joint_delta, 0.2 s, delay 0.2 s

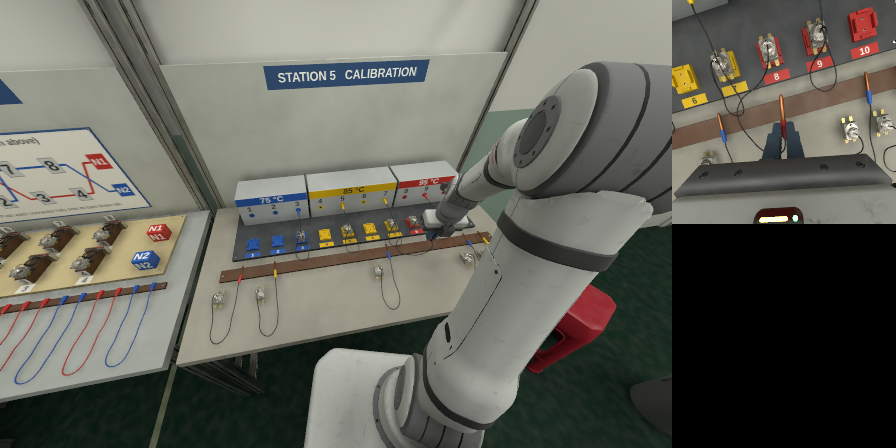R joints 16 14 124 8 30 -27, 499 -108 88, 22 1 -98, 8 -100 1, 6. Torso joints 405. Base. Head 5 46. Camera 3 157 637, 69 6 -72, 9 -100 0

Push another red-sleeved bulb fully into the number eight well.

R447618289459649502494 B500500500
